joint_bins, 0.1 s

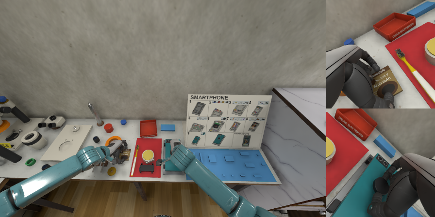R joints 18 9 -48 99 -12 -76 51, 428 -45 26, 1 1 -100, 100 -1 1, 16, tips 17 26 105, 17 69 106, 6 45 63. L joints 17 47 -47 102 22 -39 58, 429 216 4, -1 -31 -95, -100 -1 1, 35, tips 15 -12 113, 15 -80 115, 7 -44 67. Torso joints 369. Base. Camera 129 2 646, 72 2 -70, 3 -100 0

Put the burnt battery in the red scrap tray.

129 127 128 129 128 127 127 4 127 126 128 127 131 129 128 128 128 128 129 128 130 128 127 128 53 128 128 128 128 128 128 128 128 128 128 128 128 128
